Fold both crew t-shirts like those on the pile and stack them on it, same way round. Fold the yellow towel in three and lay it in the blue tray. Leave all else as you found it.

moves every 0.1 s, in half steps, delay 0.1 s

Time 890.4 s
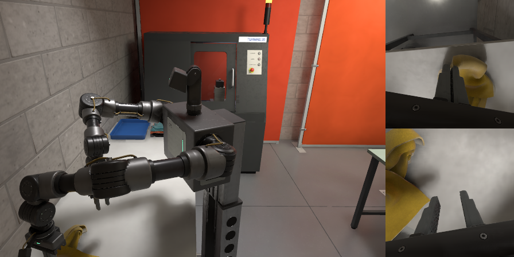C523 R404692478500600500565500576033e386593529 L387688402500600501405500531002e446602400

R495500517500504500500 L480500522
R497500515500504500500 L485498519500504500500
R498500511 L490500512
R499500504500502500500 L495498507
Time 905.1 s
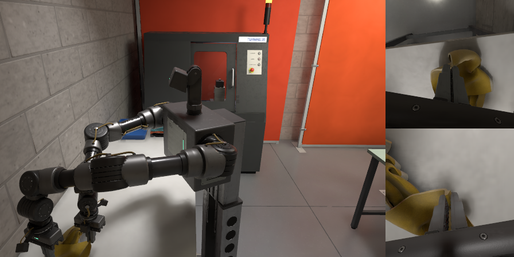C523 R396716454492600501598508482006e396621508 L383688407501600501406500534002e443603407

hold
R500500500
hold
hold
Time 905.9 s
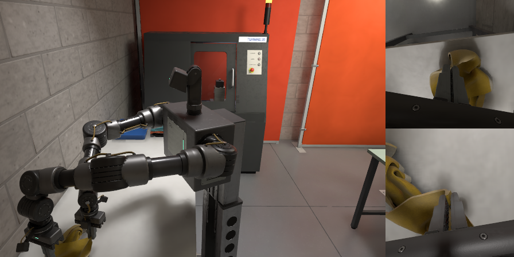C523 R396714457493600501598507483006e394619510 L383688407501600501406500533002e443603407

R498456535499488496500e477450531 L519484517500488500500e516474479
R498446541501486496500e475444539 L522480522500486500500e516472479
R500442543501484496500e476448543 L525476524500484500500e519462480
R498440541501482494500e478452545 L527474525500482500500e519466480
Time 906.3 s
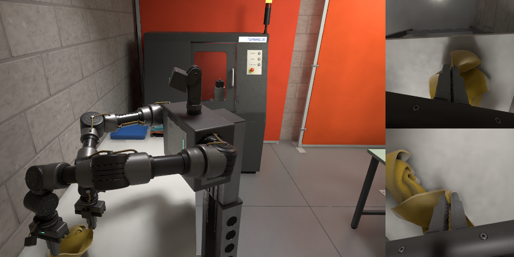C523 R396705463495600500600505491006e390611516 L387685411501600500403500525001e445599404

R495440540501482494500 L529472523500482500500e521466480
R497438537501482494500 L531470525500484500500
R498436535501482494500e489442541 L533470524500484500500e521470482
R498436533499482496500e496430535 L535468524500482500500e520464486
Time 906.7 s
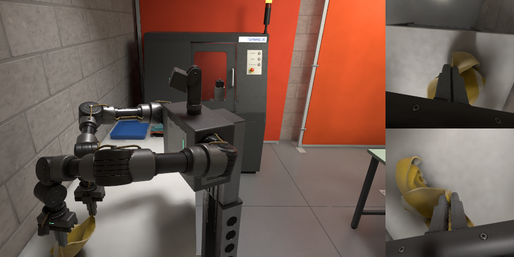C523 R395694471499600500600501503006e386602525 L392680415500600500401500514001e449593400

R496436533500482498500e500430535 L537464526500478500500e522462486
R496434533500482498500 L542462527500474500500e524456487
R496434531502482500500 L546460528500472500500e526456487
R495434529502482500500 L548458530500472500500e528458487
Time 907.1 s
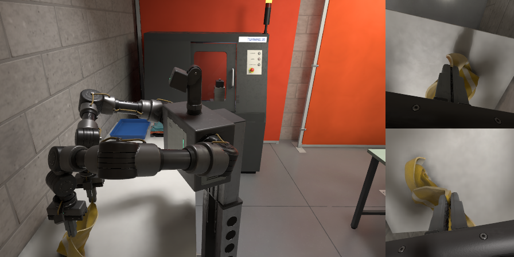C523 R395681477500600499599500515006e385590532 L400673420500600500400500499001e453586397

R495432527500482500500 L551454531502474500500e530456488
R495430525500482500500 L554452529502474498500e531452492
R495430527500482500500 L554450529502472498500e531452494
R497430525502482500500e520436531 L550448529500472498500e530454496
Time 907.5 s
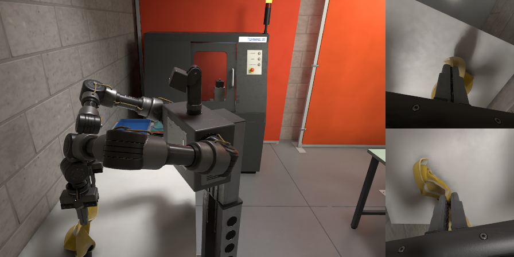C523 R393668482500600500596500527006e386580539 L409664425500600500402500481001e459577394

R496430523500480500500e526432530 L546446528500472500500e531446504
R498430521500480500500e526436530 L539444525500472500500e530448507
R500430520500482500500 L534444520500474500500e528456507
R499430518502486500500 L524440520502480498500e524464508
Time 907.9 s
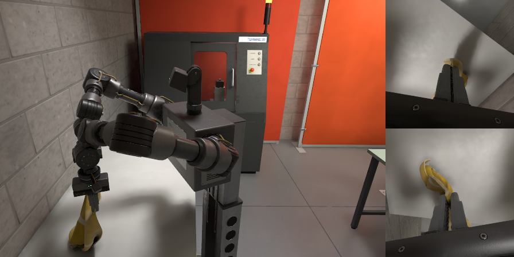C523 R393655486500600500592500539006e390568545 L418654431499600500407499463001e465567395

R499430516502492500495 L517440517502488498500e523462512
R503430516e527452523 L513436514e528448521
R505428515e537442524 L513434514500498500500e531442527
R509428515e541442521 L513430514e531446527
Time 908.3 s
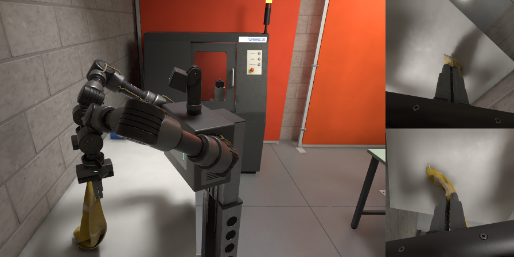C523 R393642489500600500590500543004e394559550 L421642433500600500410500457001e470560397

R510428512e538452519 L512428512
R512432510e532460516 L508428509
R509438506e529466515 L505434505e528458529
R507450505e532466510 L501446506e526458532
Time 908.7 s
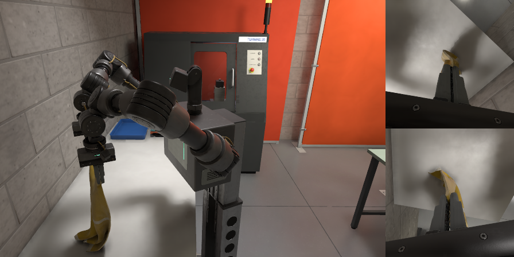C523 R395628492500600500590500543004e401550554 L423629436500600500410500456001e476550401

R507462505e534466508 L501458504e522466529
R505478503e525476505 L500476502
Re511488504 L500490500
hold
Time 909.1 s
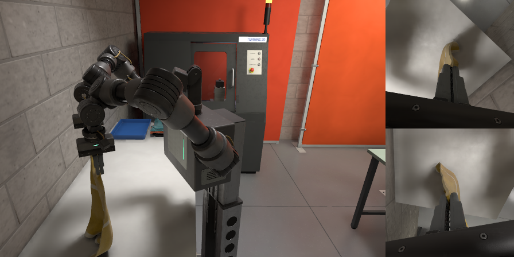C523 R396622493500600500590500543004e407544555 L424622436500600500410500456001e480544406

hold
hold
hold
R502498502
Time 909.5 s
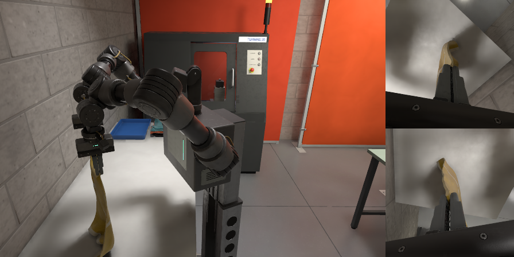C523 R396622492500600500590499543004e407544555 L423622436500600500410500456001e480544406

L504498501
L502498502
hold
hold
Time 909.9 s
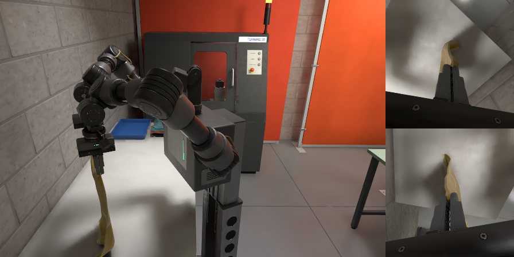C523 R396622492500600501590500543004e408544555 L424622436500600500410500456001e480544406

hold
hold
hold
hold
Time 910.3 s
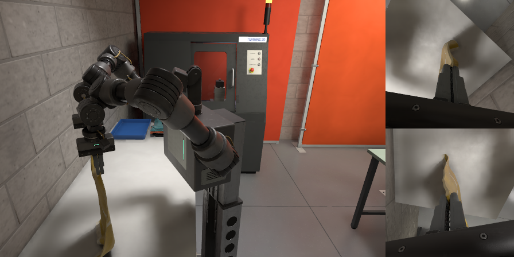C523 R396622493500600500590500543004e408544555 L424622437500600500410500456001e480544406

hold
hold
hold
hold
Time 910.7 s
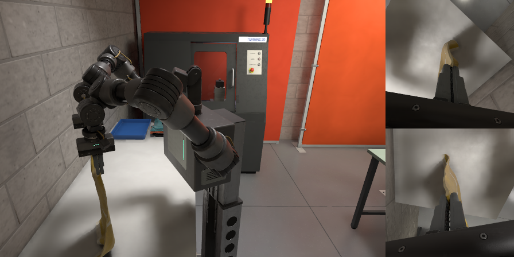C523 R396622492500600501590500543004e408544555 L423622436500600500410500456001e480544406

hold
hold
hold
hold
hold
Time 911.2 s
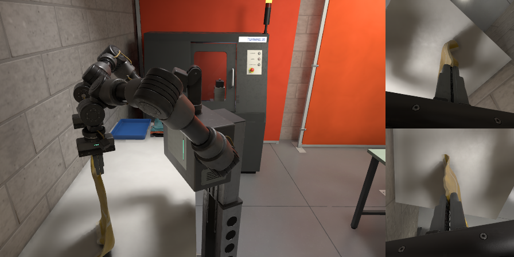C523 R396622492500600501590500543004e408544555 L424622436500600500410500456001e480544406

hold
hold
hold
hold
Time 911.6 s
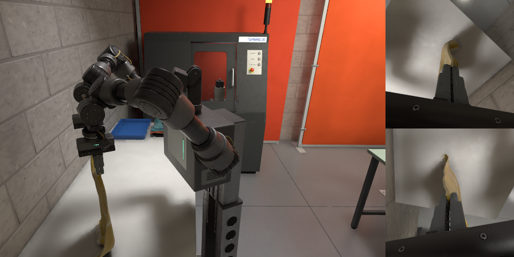C523 R396622492500600501590500543004e408544555 L424622436500600500410500456001e480544406

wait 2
R500498500 L500498500
R500488500e498488502 L500488500e500488500
R500474500e498474502 L500474500e500474500
R500460500e500458502 L502460500e500458500
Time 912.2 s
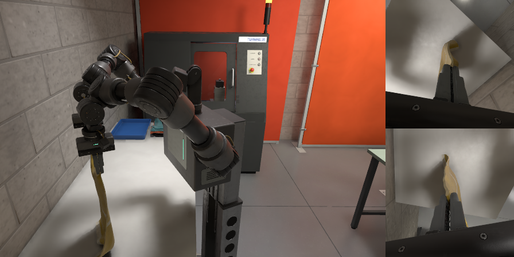C523 R396621492500600500590500543004e408543555 L423620436500600500410500456001e480543406

R502448502e502452502 L502450502e500452502
R502440502e507446503 L502440502e503446506
R502444500e505450503 L500444500e501450504
R500450500e502452502 L500448500e500452502
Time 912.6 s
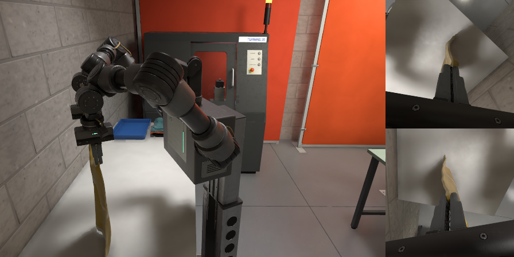C523 R396611493500600500590500543004e408534555 L424610437500600500410500456001e480534407

R500454500e500454502 L500454500e498454500
R500454500e500454502 L500454500e500452500
R500452500e500452502 L500454500e500452500
R500452500e498452502 L502454500e500452500
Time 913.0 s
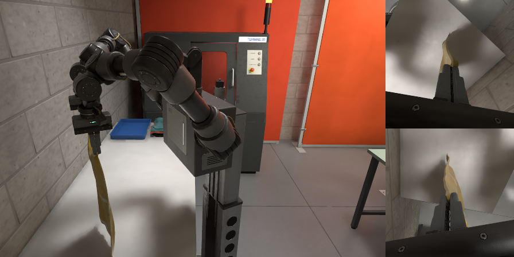C523 R396602492500600500590500543004e408525555 L423601437500600500410500456001e481525407

R502452500e498452502 L502452500e500452500
R502452500e498452502 L502452500e500452500
R500454500e500452502 L500452500e498452500
R500452500e500452502 L500452500e498452500
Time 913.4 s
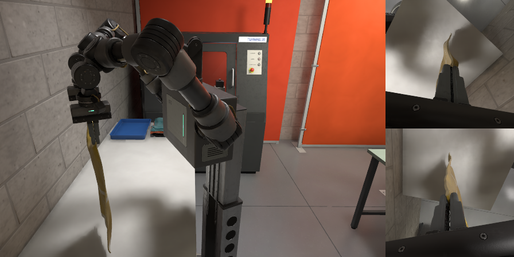C523 R396593492500600500590500543004e408516555 L424592436500600500410500456001e481516407

R500456500e498454502 L500456500e498454498
R500468500e494462503 L500468500e495462497
R500484502e494478503 L500484500e495478497
L500494500
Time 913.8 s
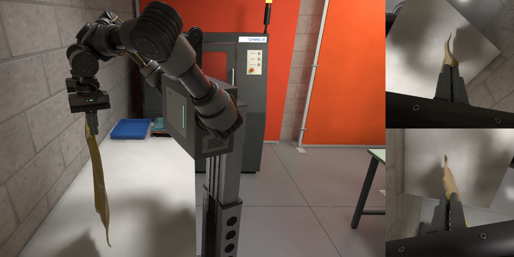C523 R396585493500600500590500543004e408508555 L424585437500600500410500456001e480508406

hold
hold
hold
hold
